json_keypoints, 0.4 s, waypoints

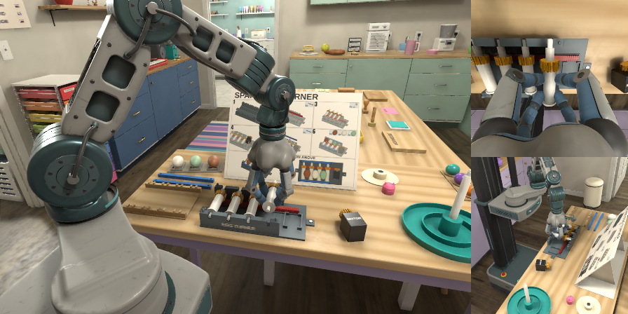R 444 -151 87, 0 0 -100, -67 -74 0, 31, tips 0 -25 157, 25 0 157, 0 25 157, -26 0 157. Base. Camera -148 -249 493, 85 27 -44, 28 -96 -4
{"arm": {"points": [444.6, -151.1, 207.2, 461.3, -132.4, 87.2, 427.2, -170.0, 87.3], "thumb": [0.0, -25.0, 156.7], "index": [25.4, 0.0, 157.3], "middle": [0.0, 24.6, 157.2], "ring": [-25.8, 0.0, 156.6]}, "base": [0.0, 0.0, 0.000]}

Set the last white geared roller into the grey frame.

{"arm": {"points": [444.9, -151.8, 202.3, 456.8, -138.7, 82.2, 432.6, -165.4, 82.3], "thumb": [0.0, -12.6, 151.0], "index": [4.4, -2.0, 147.3], "middle": [0.0, 4.9, 147.2], "ring": [-6.8, -2.0, 147.7]}}
